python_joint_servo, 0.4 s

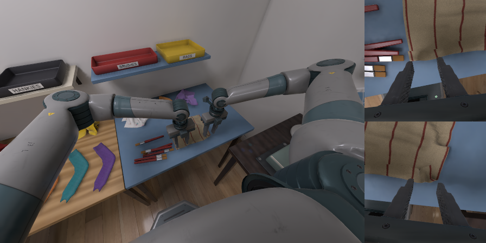R joints 93 64 -117 125 77 -68 62, 457 -344 55, 0 3 -100, 1 -100 -3, 47. L joints 85 -5 -105 97 82 -74 103, 452 -166 57, 0 -3 -100, 0 -100 3, 47. Torso joints 712. Base. Head -23 49. Camera 127 -33 653, 60 -25 -76, -38 -92 0
right.servo_j([1.622, 1.120, -2.048, 2.181, 1.341, -1.182, 1.086])
right.gripper.move(0.047)
left.servo_j([1.480, -0.087, -1.828, 1.688, 1.438, -1.300, 1.799])
left.gripper.move(0.047)
torso.move(0.712)
base.move(0.000, 0.000, 0.000)
head.move(-0.395, 0.858)

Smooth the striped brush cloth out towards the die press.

right.servo_j([1.596, 1.078, -2.055, 2.186, 1.288, -1.194, 1.153])
left.servo_j([1.467, -0.117, -1.846, 1.650, 1.440, -1.317, 1.795])
